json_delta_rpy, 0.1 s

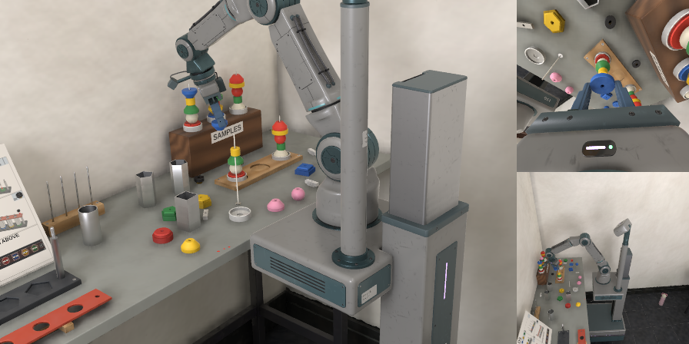R 546 -38 198, -14 -23 -96, 85 -53 0, 44. Base. Camera -842 1127 789, 67 -63 -39, -70 -71 -5

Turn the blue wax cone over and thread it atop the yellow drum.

{"arm": {"position": {"x": -1.7, "y": -3.0, "z": -0.6}, "grip": 0.31}}
